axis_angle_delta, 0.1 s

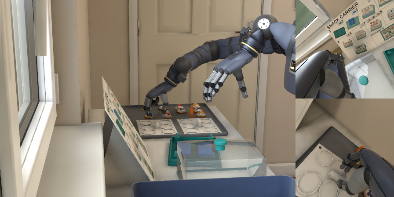R 609 -217 840, 0 -1 -100, 99 -12 0, 24, tips 15 27 124, 24 67 126, 6 66 125, -10 40 66, -22 39 59. L 534 320 1052, 0 0 -100, -100 0 0, 96, tips 15 12 123, 21 -106 124, 4 -106 125, -13 -107 122, -28 -104 102. Base. Camera 1061 1617 1411, -21 -94 -26, -98 22 0

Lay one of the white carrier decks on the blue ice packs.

right position: 0.0 0.1 -1.9; rotation: 0.99 -0.14 0.00 0.6; gripper: 2.4; thumb: 0.0 0.0 0.0; index: 0.0 0.0 0.0; middle: 0.0 0.1 0.0; ring: 0.0 0.0 0.0; little: 0.0 0.0 0.0
left position: 0.0 0.0 0.0
base: 0.0 0.0 0.0
